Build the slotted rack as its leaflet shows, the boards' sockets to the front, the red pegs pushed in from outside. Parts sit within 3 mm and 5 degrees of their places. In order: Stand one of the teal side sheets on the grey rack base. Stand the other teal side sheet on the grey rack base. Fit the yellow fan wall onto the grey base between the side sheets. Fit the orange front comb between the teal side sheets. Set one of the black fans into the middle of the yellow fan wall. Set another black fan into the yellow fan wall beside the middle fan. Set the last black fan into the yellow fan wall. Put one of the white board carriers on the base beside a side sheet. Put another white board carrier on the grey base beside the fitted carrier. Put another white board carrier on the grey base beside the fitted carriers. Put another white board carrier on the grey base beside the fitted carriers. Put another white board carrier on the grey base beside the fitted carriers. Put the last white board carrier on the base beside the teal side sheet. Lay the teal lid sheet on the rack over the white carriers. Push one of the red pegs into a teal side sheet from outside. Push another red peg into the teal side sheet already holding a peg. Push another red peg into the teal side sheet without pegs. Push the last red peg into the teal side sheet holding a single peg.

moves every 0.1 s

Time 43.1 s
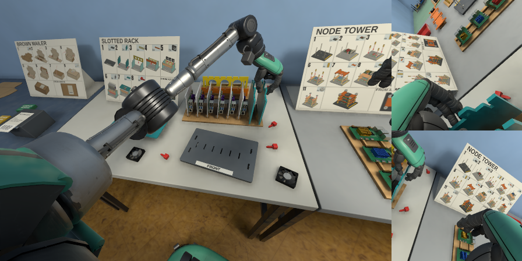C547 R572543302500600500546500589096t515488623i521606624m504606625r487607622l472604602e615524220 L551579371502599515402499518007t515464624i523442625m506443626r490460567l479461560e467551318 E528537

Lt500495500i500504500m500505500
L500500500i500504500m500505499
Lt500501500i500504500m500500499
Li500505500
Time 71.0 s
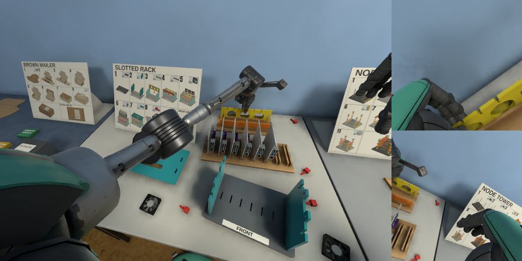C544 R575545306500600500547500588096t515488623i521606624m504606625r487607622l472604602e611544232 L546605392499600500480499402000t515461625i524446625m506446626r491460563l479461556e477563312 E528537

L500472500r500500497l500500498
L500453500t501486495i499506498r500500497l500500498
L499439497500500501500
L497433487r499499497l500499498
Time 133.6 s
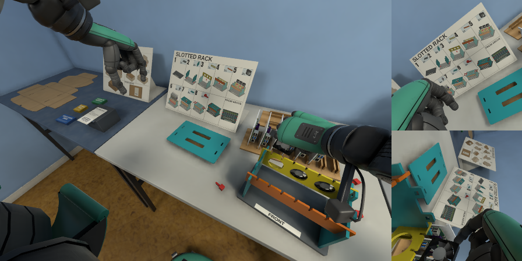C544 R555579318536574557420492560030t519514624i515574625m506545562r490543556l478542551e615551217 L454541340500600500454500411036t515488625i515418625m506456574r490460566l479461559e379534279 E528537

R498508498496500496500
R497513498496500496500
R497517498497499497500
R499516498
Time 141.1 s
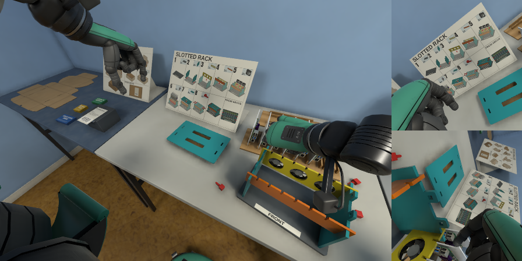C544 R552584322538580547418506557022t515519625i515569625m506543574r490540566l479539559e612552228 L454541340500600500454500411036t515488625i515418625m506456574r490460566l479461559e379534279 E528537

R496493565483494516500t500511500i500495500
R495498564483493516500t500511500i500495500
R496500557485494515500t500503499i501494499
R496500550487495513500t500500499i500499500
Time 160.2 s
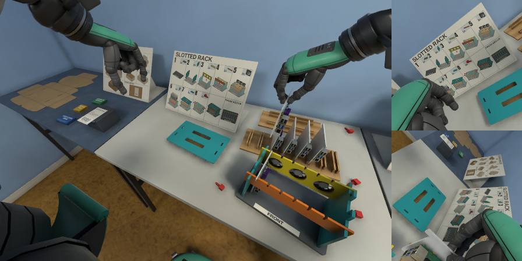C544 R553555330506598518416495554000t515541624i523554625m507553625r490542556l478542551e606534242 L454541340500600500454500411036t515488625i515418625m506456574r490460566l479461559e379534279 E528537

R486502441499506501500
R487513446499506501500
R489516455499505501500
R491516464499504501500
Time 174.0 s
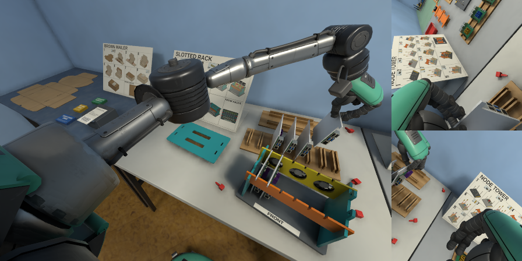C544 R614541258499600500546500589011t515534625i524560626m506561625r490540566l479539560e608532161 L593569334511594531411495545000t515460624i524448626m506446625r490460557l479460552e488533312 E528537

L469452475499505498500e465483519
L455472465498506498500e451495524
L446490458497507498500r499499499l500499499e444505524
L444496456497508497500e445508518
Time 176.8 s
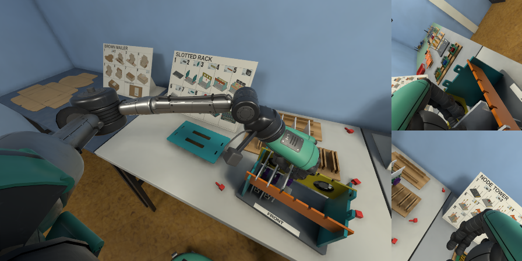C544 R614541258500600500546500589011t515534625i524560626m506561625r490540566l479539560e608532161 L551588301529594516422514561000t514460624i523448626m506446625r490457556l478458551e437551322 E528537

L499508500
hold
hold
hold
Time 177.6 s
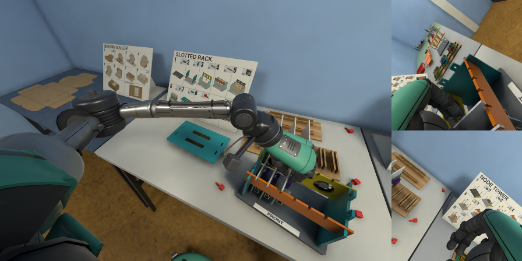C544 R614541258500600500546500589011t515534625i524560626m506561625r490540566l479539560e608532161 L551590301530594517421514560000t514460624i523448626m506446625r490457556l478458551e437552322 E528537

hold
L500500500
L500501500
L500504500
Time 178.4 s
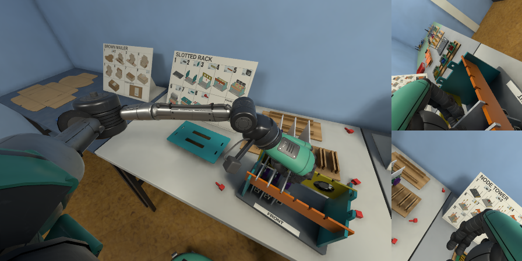C544 R614541258500600500546500589011t515534625i524560626m506561625r490540566l479539560e608532161 L551592301530594517422514560000t514460623i523448625m506447625r490457556l478458551e437553322 E528537

L500499500
hold
hold
hold
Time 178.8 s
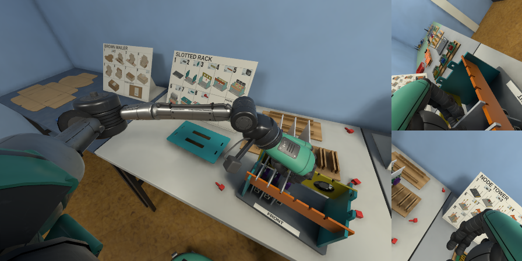C544 R614541258499600500546500589011t515534625i524560626m506561625r490540566l479539560e607532161 L551592301530594517421514560000t514460624i523448625m506446625r490457556l478458551e437553321 E528537

hold
hold
L500501500
L500503500
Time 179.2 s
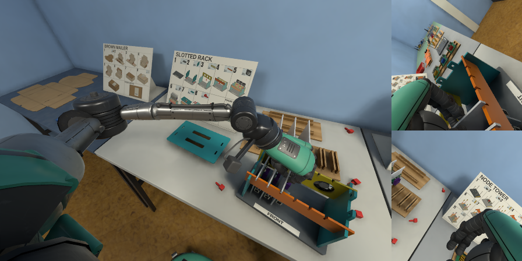C544 R614541258500600500546500589011t515534625i524560626m506561625r490540566l479539560e608532161 L551592301530594517422514560000t514460624i523448625m506446625r490457556l478458551e437553322 E528537

L499505500
L499504500
hold
hold
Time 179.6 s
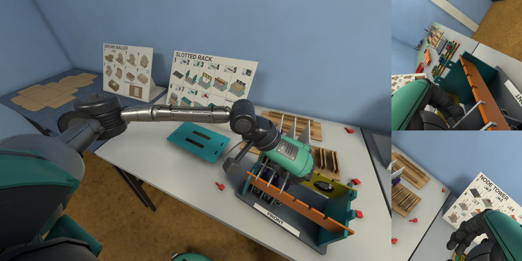C544 R614541258500600500546500589011t515534625i524560626m506561625r490540566l479539560e608532161 L551593301530594517422514560000t514460623i523448625m506446625r490457556l478458551e437554321 E528537

hold
Lt501491497i499506498m500504498
Lt500498500i500501500m500501500
Lt500501500i500499500m500499500
Lt500501500i499499500m500499500
Lt500502500i499498500m500498500
Lt500502500i500498500m500497500
Lt500504500i500497500m500497500
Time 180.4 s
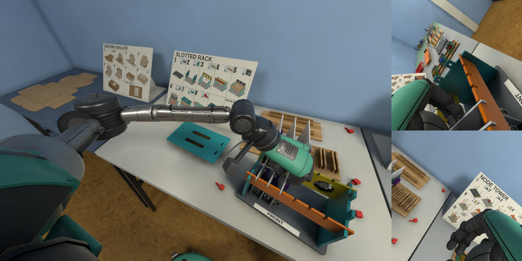C544 R614541258500600500546500589011t515534625i524560626m506561625r490540566l479539560e608532161 L551593301530594517421514560005t514463624i523445626m506443625r490457556l478458551e437554321 E528537

Lt501503500i500495500m500497500r500502502l500501501
Lr500503503l501502505
hold
Lr500500502
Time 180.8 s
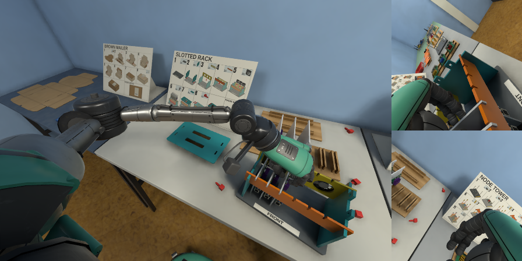C544 R614541258500600500546500589011t515534625i524560626m506561625r490540566l479539560e608532161 L551593301530594517422514560010t515465624i523440626m506440625r490460559l478460555e437554321 E528537

hold
Lr500500501
Lr500500501
Lr500500501
L500497500r500499501
L501489501t500501501
L505479505500499501500r500500501l500500501
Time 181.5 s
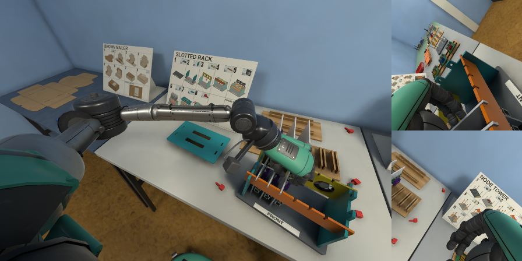C544 R614541258500600500546500589011t515534625i524560626m506561625r490540566l479539560e608532161 L551592301530594517421514560011t515466624i523440626m506440625r490459561l479460556e437553322 E528537

L515473516500498503500i501500499r500500502l500500502
L526474528500497505500m500499500
L535482538500495506500r500500502
L540490544500494508500r500500502l500500501e548485501
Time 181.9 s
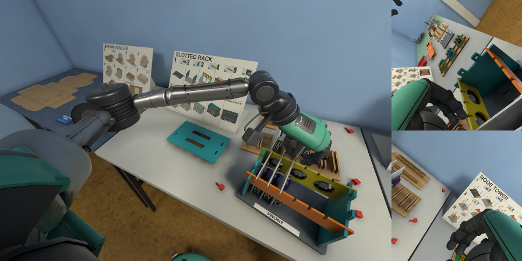C544 R614541258500600500546500589011t515534625i524560626m506561625r490540566l479539560e608532161 L560582311523596517418510557011t515466625i524440625m506440625r490459563l478460558e448548323 E528537

L543494547500493508500r500500502e553484497
L543494547501494508500r500500502e556484491
L540494545501494507500l500501501
L536496539501494506500
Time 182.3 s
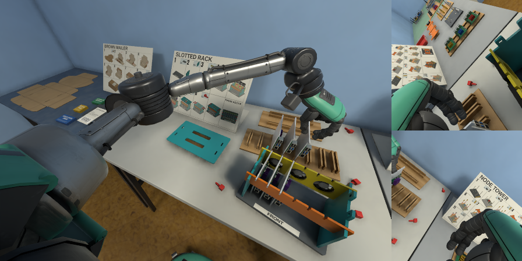C544 R614541258500600500546500589011t515534625i524560626m506561625r490540566l479539560e608532161 L576580330510598518413500550012t515466625i524440625m506440625r490460566l478460559e471542320 E528537

L528504531501495505500l501501501
L520510522501497503500
L510514513
L503513506
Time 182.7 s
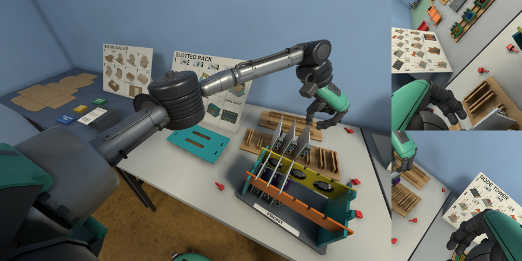C544 R614542258500600500546500589011t515534625i524560626m506561625r490540566l479539560e607532161 L585583340504598518411495546012t515466625i524440625m506440625r490460566l479461560e486541313 E528537

L500507502501499500500
hold
L500500500501500500500
L500500500
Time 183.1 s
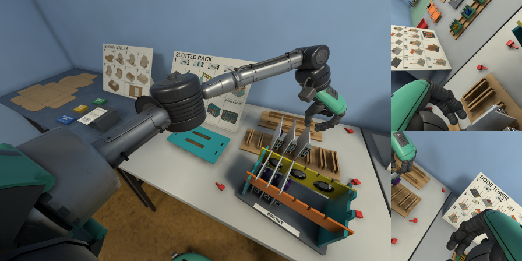C544 R614541258500600500546500589011t515534625i524560626m506561625r490540566l479539560e608532161 L585585340504598519411495545012t515466625i524440625m506440625r490460566l479461560e487541313 E528537

hold
L500502500
L499509500
L498516500500500501500
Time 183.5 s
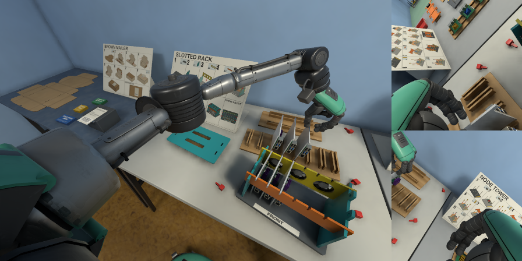C544 R614541258500600500546500589011t515534625i524560626m506561625r490540566l479539560e608532161 L585587340504598519411495545012t515466625i524440625m506440625r490460566l479461560e486542313 E528537

L498517501
L499514500t500495499i500503500m500504500
L500508500t500494499m500505500
L500503500t500494500i500504500m500505500
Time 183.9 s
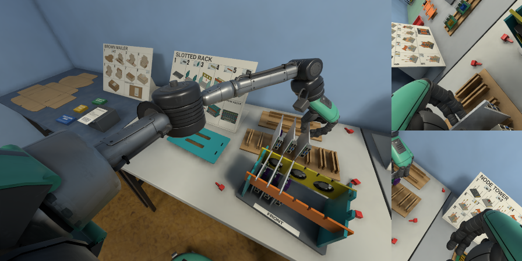C544 R614542258500600500546500589011t515534625i524560626m506561625r490540566l479539560e608532161 L584592340503598519411494545007t515464624i524442625m506442625r490460566l479461560e486545313 E528537

L500501500i500504500m500505500
Lt500496500i500504500m500505500
Lt500501500i500504501m500499500
Lt501496499i499500500m500502499
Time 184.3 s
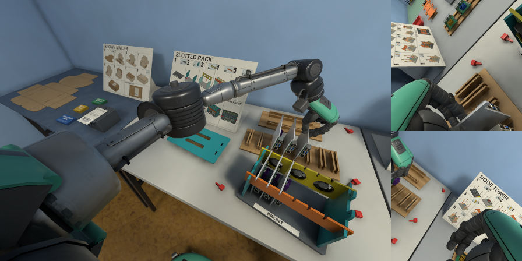C544 R614541258500600500546500589011t515534625i524560626m506561625r490540566l479539560e608532161 L585592340503598519411494545001t515462625i524446626m506446626r490460566l479461560e487545313 E528537

Lt501489497i499503498m500504498r500500498l500500499
Lt502483494i498505497m499507497r500500497l500500497
Lt502483494i498507497m499508496r500500497l501500497
Li498508497m499509496r500500497
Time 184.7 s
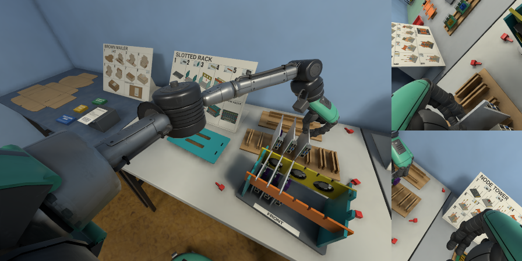C544 R614542258500600500546500589011t515534625i524560626m506561625r490540566l479539560e608532161 L585593340503598519411494545000t515459624i523445626m506446626r490460564l479461558e487545312 E528537

L500497500r500500497l501499497
L500487500r500500497
L500474500e498486502
L499457498t502484494r500500497l500500498e497478503
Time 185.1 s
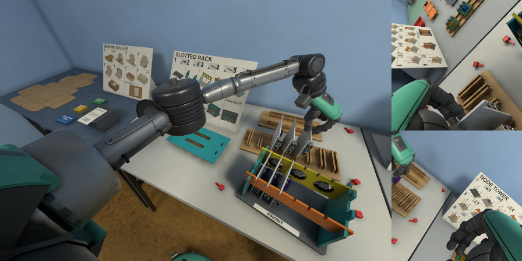C544 R614541258499600500546500589011t515534625i524560626m506561625r490540566l479539560e608532161 L585588340503598519411494545000t515459625i523446625m506446626r490460560l479460554e486543313 E528537

L495447494500501499500e493475506
L488445483499503499500e483479510
L480452471499504498500r500499498l500499499e473483516
L473465458498505498500
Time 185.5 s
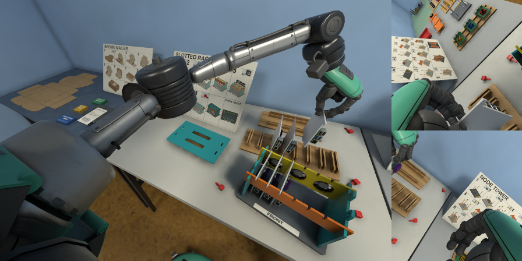C544 R614542258499600500546500589011t515534625i524560626m506561625r490540566l479539560e608532161 L581567334506598519412496548000t515459624i523445625m506446626r490460558l479460552e480534317 E528537

L468477451498507498500
L465485446497508498500r499499499l500499499
L465488446497507497500e464503510
L467490449497507498500e469502507
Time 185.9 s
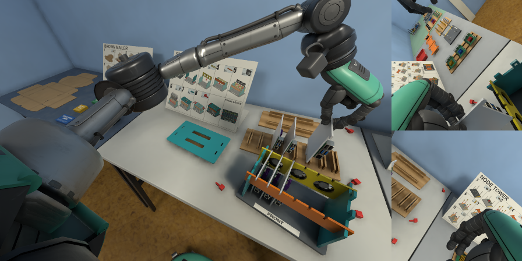C544 R614541258499600500545500589011t515534625i524560626m506561625r490540566l479539560e608532161 L568559313512598516417501556000t515459624i523445625m506446626r490458556l478458551e464534323 E528537

L470493454497507498500t501484494r500498499e475502505
L476500462497505498500
L483507473498504499500
L491512485
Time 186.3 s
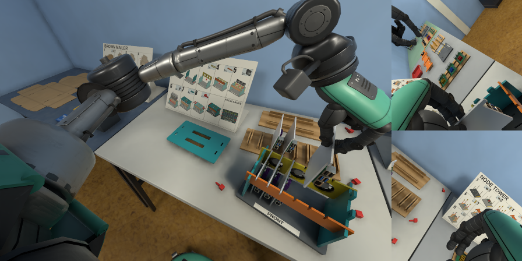C544 R614541258500600500546500589011t515534625i524560626m506561625r490540566l479539560e608532161 L558558297516598513422504562000t514459624i523446625m506446626r490457556l478458551e455536324 E528537

L496513493
L499508498
hold
hold
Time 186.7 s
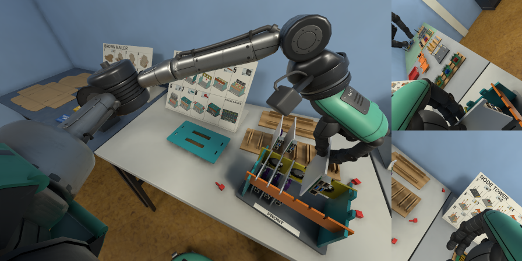C544 R614541258500600500546500589011t515534625i524560626m506561625r490540566l479539560e608532161 L557562296515598512422504563000t514459624i523446625m506446626r490457556l478458551e454538324 E528537

hold
L499501500500502499500
L499504501501504498500
L499508501501503498500
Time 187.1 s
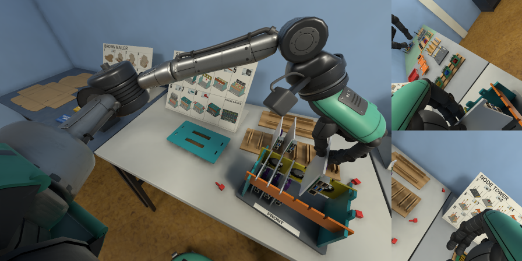C544 R614541258500600500546500589011t515534625i524560626m506561625r490540566l479539560e608532161 L557563296517598512424505565000t514459624i523446625m506446626r490457556l478458551e454539324 E528537

L499511501
L499517501
L500524500
L500533500
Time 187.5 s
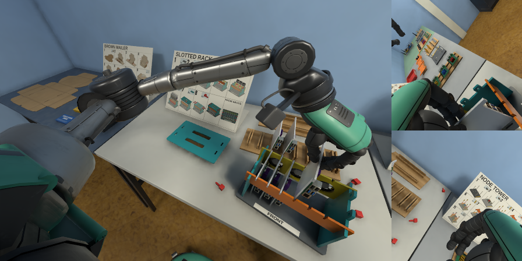C544 R614541258500600500546500589011t515534625i524560626m506561625r490540566l479539560e608532161 L557570296518598512425505566000t514459624i523446625m506446626r490457556l478458551e452542324 E528537

L500538500e495515498
L499538501e495514498
L499533500e496513498
L499526500e497511498
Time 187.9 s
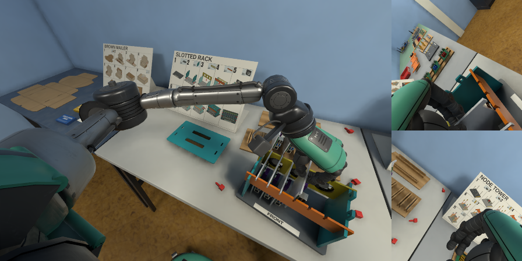C544 R614541258500600500546500589011t515534625i524560626m506561625r490540566l479539560e608532161 L557585296517598512425505566000t514459624i523446625m506446626r490457556l478458551e451549323 E528537

L500516500
L500508500
hold
hold
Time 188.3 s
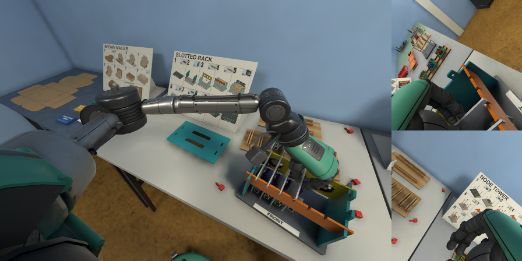C544 R614542258500600500546500589011t515534625i524560626m506561625r490540566l479539560e608532161 L557590297518598512425505566000t514459624i523446625m506446626r490457556l478458551e450551323 E528537

hold
L500500500
hold
L500501499
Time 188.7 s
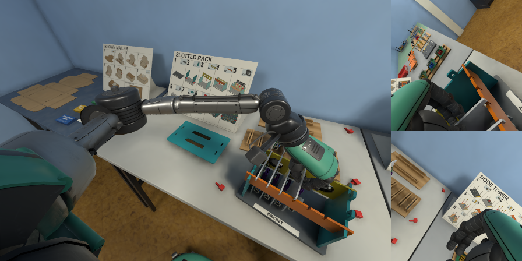C544 R614542258500600500546500589011t515534625i524560626m506561625r490540566l479539560e608532161 L557590297518598512425505566000t514459624i523446625m506446626r490457556l478458551e450551323 E528537

L500500499t501485494m500509495
hold
L500500500
L500502500
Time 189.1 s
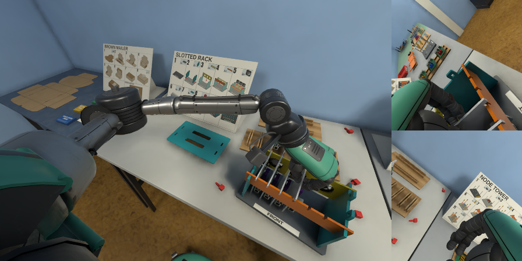C544 R614542258500600500546500589011t515534625i524560626m506561625r490540566l479539560e608532161 L557591296518598512425505566000t514459624i523446625m507446625r490457556l478458551e450551323 E528537

L499504500
L499505500
L500505500
L500505500
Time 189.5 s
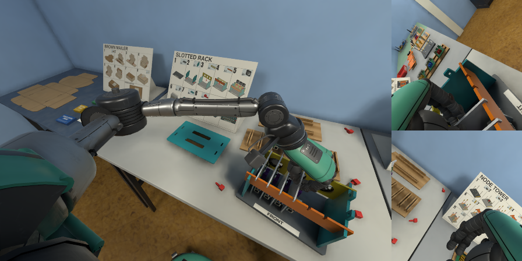C544 R614542258500600500546500589011t515534625i524560626m506561625r490540566l479539560e608532161 L557593297518598512425505566000t514459624i523446625m507446625r490457556l478458551e450552323 E528537

L500504500
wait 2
Lt500491497i499505498m499505497
Lt500498500i500501500m500501500
Lt500501500i500499500m500499500
Lt500501500i500498500m500499500
Lt500502500i500498500m500498500
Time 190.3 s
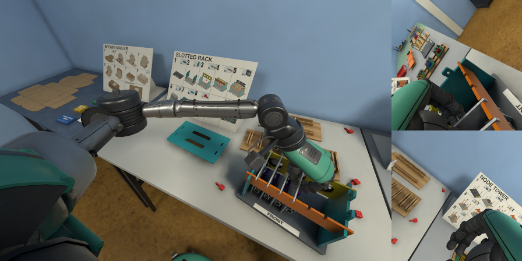C544 R614542258500600500546500589011t515534625i524560626m506561625r490540566l479539560e608532161 L557594297518598512425505566002t514461625i523444626m507445626r490457556l478458551e450553323 E528537

Lt500502500i500497500m500497500
Lt500506500i500496500m500495500r500502502l500501502
Lt500505500r500501504l500501503
Lr500502507l501503504
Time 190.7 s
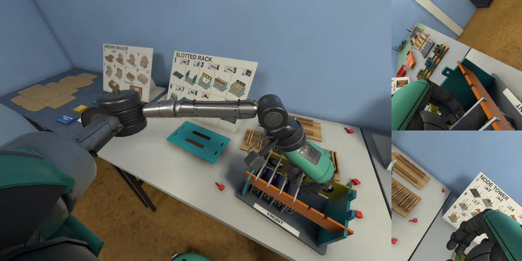C544 R614542258500600500546500589011t515534625i524560626m506561625r490540566l479539560e608532161 L557594297518598512425505566011t514466625i523440626m507440626r490458558l478459553e450553322 E528537

Ll501501505
Lt501500500m499500500r500500504l500500503
Lr500500502l500500503
Lr500500502
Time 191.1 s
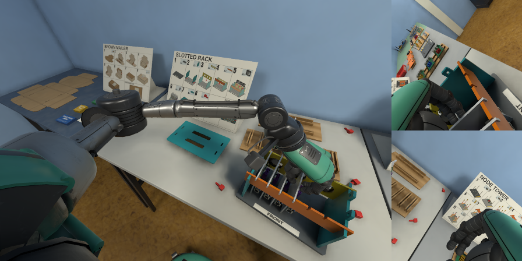C544 R614542258500600500546500589011t515534625i524560626m506561625r490540566l479539560e608532161 L557594297518598512425505566012t515467625i523440626m506439626r490459564l478461558e450553322 E528537

hold
Lr500500502l500500501
L500496500r500501501
L500487502
L503478508501499500500
